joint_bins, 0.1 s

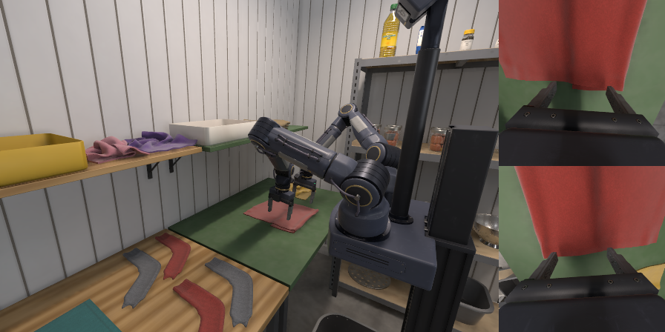R joints 37 49 31 114 -81 41 -32, 425 -261 67, 9 -1 -100, 99 -8 9, 96. L joints -3 70 32 97 -76 52 -11, 442 -24 67, 8 -1 -100, -99 8 -8, 96. Torso joints 590. Base. Camera -39 904 585, 56 -79 -27, -82 -58 1

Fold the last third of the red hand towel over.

126 132 130 118 135 135 121 232 129 131 129 119 133 132 118 233 128 128 128 128
